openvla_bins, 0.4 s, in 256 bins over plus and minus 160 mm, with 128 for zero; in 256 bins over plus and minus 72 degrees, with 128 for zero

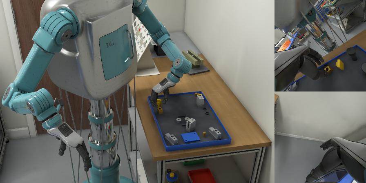R -206 221 1169, 1 85 52, 84 28 -47, 96, tips 15 -12 123, 21 106 124, 4 106 125. L 112 56 1757, 1 85 52, 93 -20 30, 31, tips 15 -24 124, 24 -69 125, 7 -70 126. Base. Camera 1888, -1 -85 -52

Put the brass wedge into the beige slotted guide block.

128 128 128 128 128 128 255 128 128 128 128 128 128 128 128 128 129 138 134 128 129 128 82 128 128 128 128 128 128 128 128 128 128 128 128
